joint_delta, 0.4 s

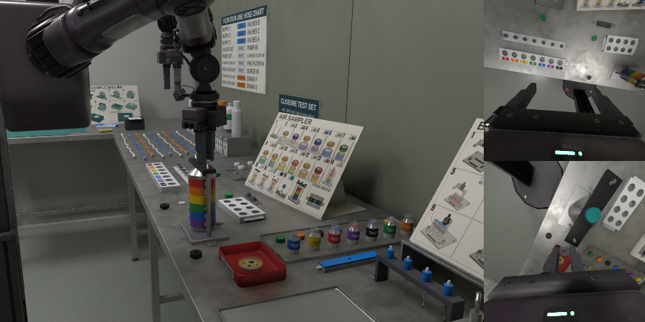R joints 122 51 -120 129 -75 13 -135, 375 -199 227, 0 0 -100, 87 49 0, 20. L joints -22 138 34 113 -72 41 144, 434 270 366, 0 0 -100, 0 -100 0, 110. Torso joints 838. Base. Camera 22 -1150 454, 42 88 -23, 90 -43 1

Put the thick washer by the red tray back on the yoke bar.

R488447504466525508464480 L502498500502500499501500 B500500500
